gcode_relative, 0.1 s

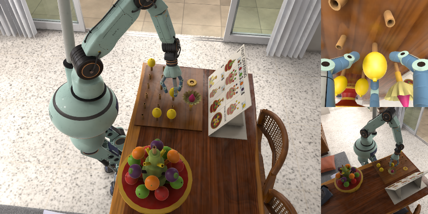R 384 -34 848, -5 -39 -92, 80 -56 20, 64, tips 0 -40 147, 34 20 147, -34 20 146. Base. Camera -29 -1016 1997, 21 60 -77, 95 -32 1

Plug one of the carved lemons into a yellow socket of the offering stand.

G91 G1 X-0.4 Y0.1 Z-0.5 A0.0 B0.0 C0.0 S63.4
